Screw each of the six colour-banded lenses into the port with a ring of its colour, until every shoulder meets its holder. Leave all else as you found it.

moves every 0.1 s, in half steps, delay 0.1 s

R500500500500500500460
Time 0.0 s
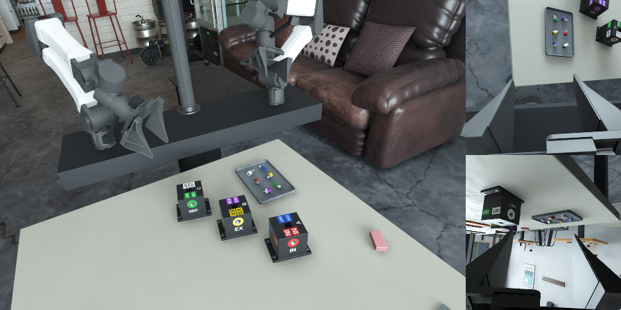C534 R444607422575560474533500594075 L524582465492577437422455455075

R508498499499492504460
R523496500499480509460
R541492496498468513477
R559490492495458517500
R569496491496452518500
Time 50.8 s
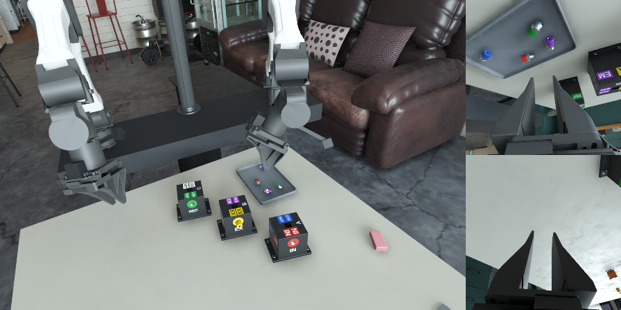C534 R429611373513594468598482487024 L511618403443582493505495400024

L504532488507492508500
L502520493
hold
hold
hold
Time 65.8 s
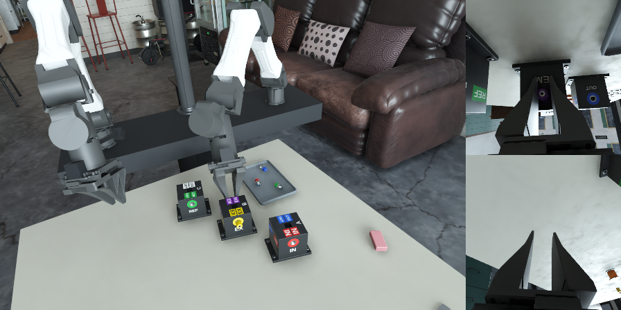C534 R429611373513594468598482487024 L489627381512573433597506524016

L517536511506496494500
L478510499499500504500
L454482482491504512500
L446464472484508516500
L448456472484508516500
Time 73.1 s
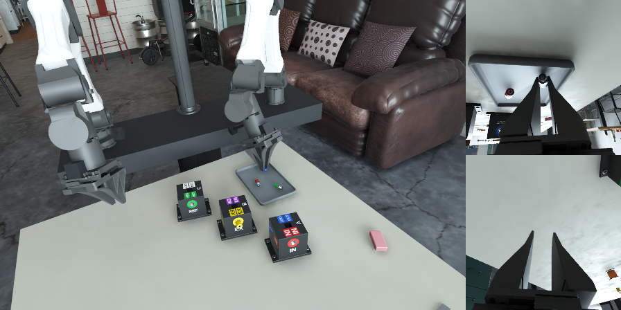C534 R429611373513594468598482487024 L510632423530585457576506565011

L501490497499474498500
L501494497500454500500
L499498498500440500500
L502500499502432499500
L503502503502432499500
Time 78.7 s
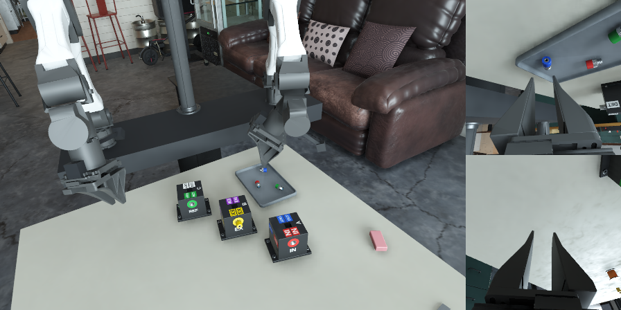C534 R429611373513594468598482487024 L510626424440579508488501401024

L497510491499506498500
L499518490499504498500
L498522494
L497526499
L498526501
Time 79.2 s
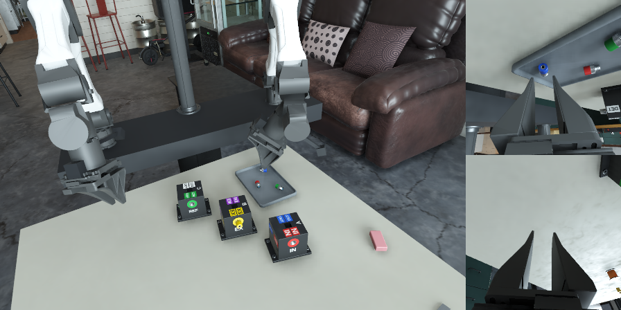C534 R429611373513594468598482487024 L510628423440580509486501401024

L499524503
L499516503
L497510503
hold
hold
L499506503500502500476
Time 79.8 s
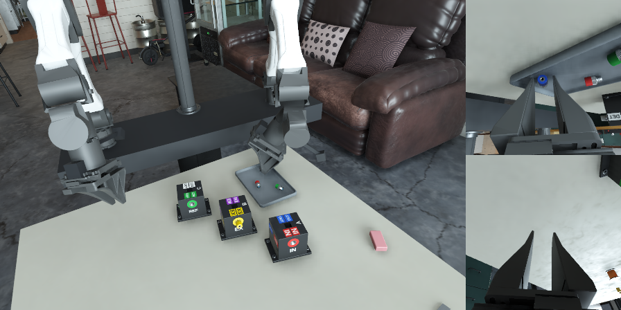C534 R429611373513594468598482487024 L510632423440580509486500401024

hold
hold
hold
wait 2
L502482493503490497500
L505462479506476492500
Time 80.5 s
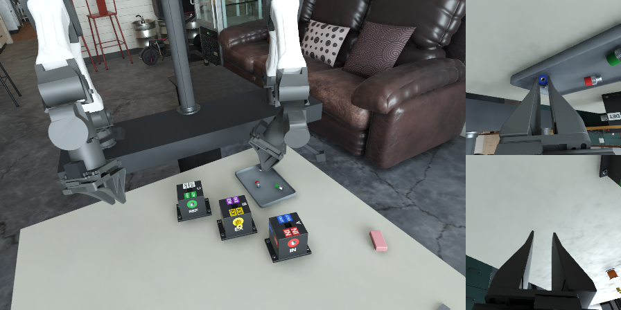C534 R429611373513594468598482487024 L510632423440580509486500401011

L510460461508456487500
L513470447510440486500
L514480442511432488500
L511484439509430490500
L506490439509430495500
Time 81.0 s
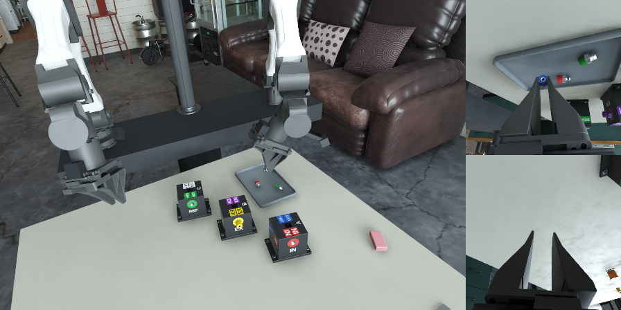C534 R429611373513594468598482487024 L513626414447585494526509404011

L502494440508428499500
L500496439506426504500
L498496439503426509500
L497496436500426513500
L494494434500430517500
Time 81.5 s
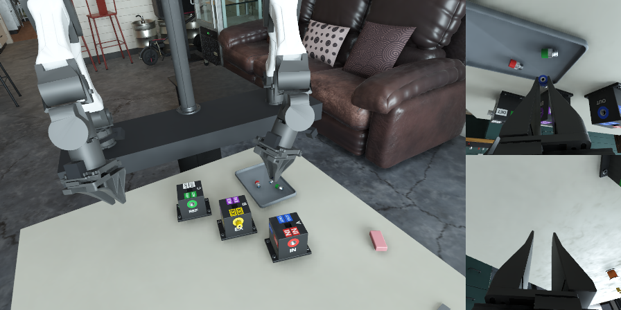C534 R429611373513594468598482487024 L514623398460585466581516444011

L496492429498430520500
L496490427496430525500
L499488424495430527500
L503488425493436530500
L507492428492446526500
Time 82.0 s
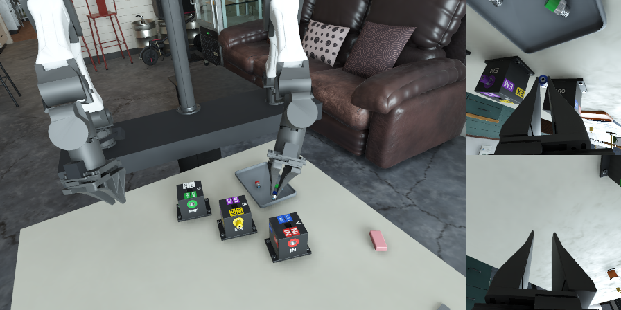C534 R429611373513594468598482487024 L513621383470578445595532493011

L508498438495458521500
L507504453496474514500
L505506466496486508500
L506506481
L505502490
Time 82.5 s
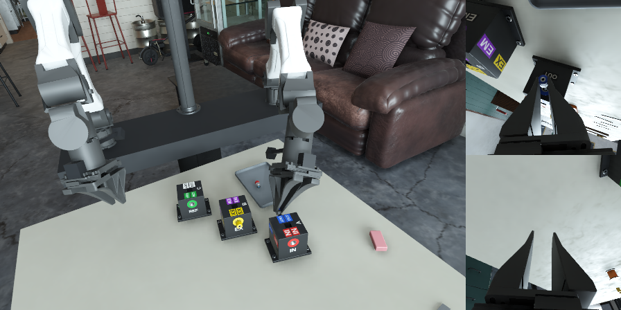C534 R429611373513594468598482487024 L514621370477571434586547520011

hold
hold
L504502492500500500500
L505504490
L504502488501500502500
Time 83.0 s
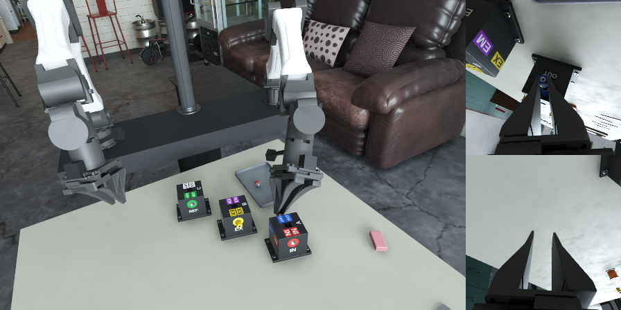C534 R429611373513594468598482487024 L514621369477571434586547520011

L504502488
L504500486500500500500
L504500488
L505498490498500501500
hold
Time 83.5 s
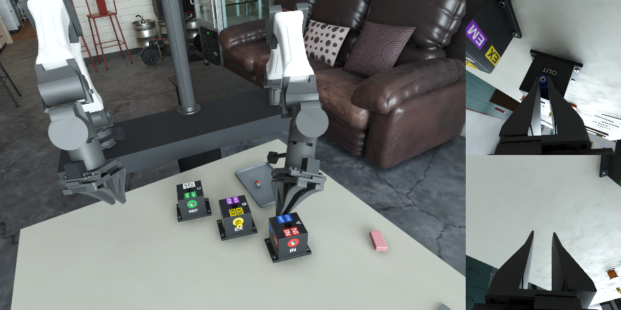C534 R429611373513594468598482487024 L515621366477571434586547520011

L502498493
hold
L506498492499498496500
L505494483497496480500
L510488475498494463500
L510486473498494452500
L510486473497494450500
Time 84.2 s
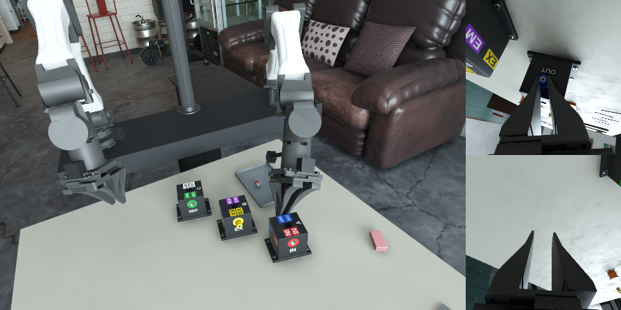C534 R429611373513594468598482487024 L514621366488576437592532522011

L508488474499494449500
L507490478501496455500
L502498499507500470500
L495508521512502487500
L494510525511502496500
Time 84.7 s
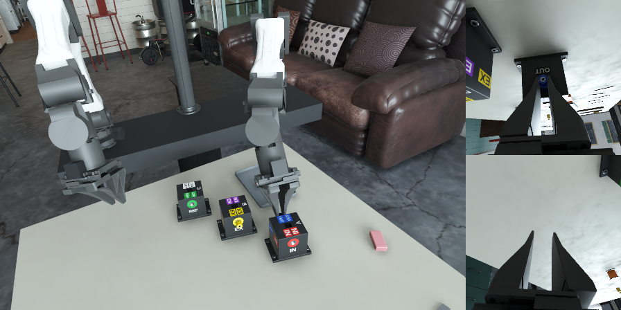C534 R429611373513594468598482487024 L515622366515580442597499524011

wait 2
L500504511504500499500
L502496499499500498510
L499494498497500499500
L497494499
hold
